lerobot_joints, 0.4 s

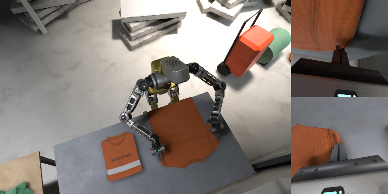R joints 44 48 -54 93 35 -59 -138, 585 -277 819, 65 1 -76, 1 -100 0, 4. L joints 51 44 -62 90 -146 60 48, 598 245 819, 64 0 -77, 0 100 1, 3. Torso joints 374. Base. Camera 799 -421 2430, -44 13 -89, 35 94 -4
{"right_j1.pos": 44.2, "right_j2.pos": 47.6, "right_j3.pos": -53.5, "right_j4.pos": 93.2, "right_j5.pos": 35.5, "right_j6.pos": -59.0, "right_j7.pos": -137.8, "right_grip.pos": 3, "left_j1.pos": 51.2, "left_j2.pos": 43.8, "left_j3.pos": -62.3, "left_j4.pos": 90.5, "left_j5.pos": -145.7, "left_j6.pos": 59.8, "left_j7.pos": 48.0, "left_grip.pos": 3, "t1.pos": 374.0, "forward.pos": 0.0, "left.pos": 0.0, "turn_left.pos": 0.0}

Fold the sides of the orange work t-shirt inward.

{"right_j1.pos": 45.5, "right_j2.pos": 46.3, "right_j3.pos": -53.8, "right_j4.pos": 91.3, "right_j5.pos": 36.2, "right_j6.pos": -60.0, "right_j7.pos": -138.5, "right_grip.pos": 0, "left_j1.pos": 51.9, "left_j2.pos": 43.2, "left_j3.pos": -62.3, "left_j4.pos": 88.9, "left_j5.pos": -144.9, "left_j6.pos": 59.8, "left_j7.pos": 47.0, "left_grip.pos": 0, "t1.pos": 373.7, "forward.pos": -0.1, "left.pos": 0.0, "turn_left.pos": 0.0}
